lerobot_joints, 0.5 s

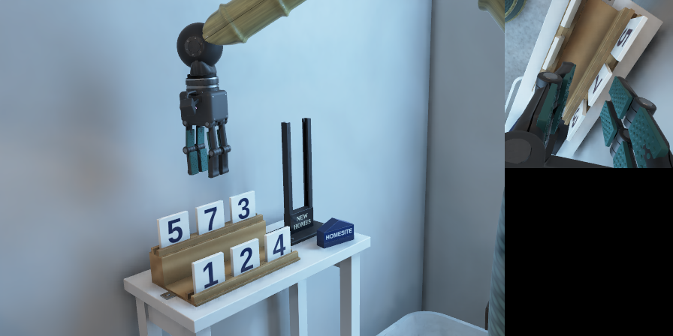R joints 146 15 24 95 -29 -61 117, 769 -148 223, 0 1 -100, 100 2 0, 40. Torso joints 478. Camera 80 596 459, 60 -77 -24, -80 -60 -5
{"j1.pos": 146.2, "j2.pos": 14.9, "j3.pos": 24.1, "j4.pos": 95.1, "j5.pos": -28.5, "j6.pos": -60.6, "j7.pos": 117.0, "grip.pos": 36, "t1.pos": 478.3}

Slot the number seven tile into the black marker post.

{"j1.pos": 143.1, "j2.pos": 14.3, "j3.pos": 20.3, "j4.pos": 93.2, "j5.pos": -27.5, "j6.pos": -57.4, "j7.pos": 124.4, "grip.pos": 36, "t1.pos": 478.9}
